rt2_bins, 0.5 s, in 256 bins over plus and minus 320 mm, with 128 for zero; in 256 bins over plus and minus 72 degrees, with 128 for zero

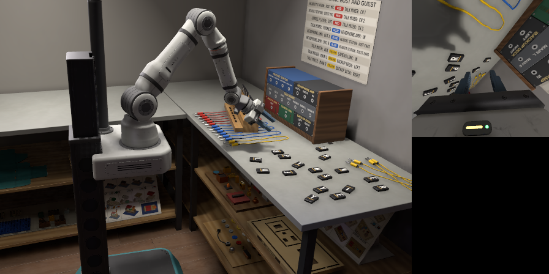R 666 99 122, 77 -21 -60, 57 63 53, 44. Base. Camera -140 -1584 796, 26 89 -38, 96 -27 3

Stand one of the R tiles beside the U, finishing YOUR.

0 128 121 119 186 137 84 153 128 128 128
